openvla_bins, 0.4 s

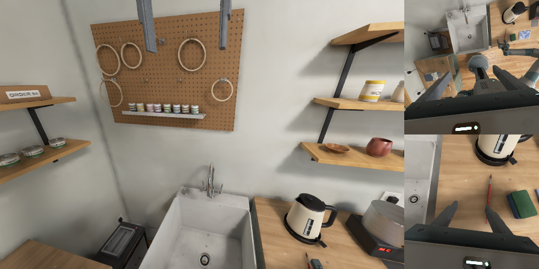R 411 617 561, 21 57 79, 93 14 -35, 84. L -32 -169 250, 0 93 38, 98 8 -20, 128. Head 13 22. Camera 1708, 0 -93 -38

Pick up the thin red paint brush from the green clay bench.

151 128 129 128 131 129 167 128 128 128 128 128 128 255 128 128
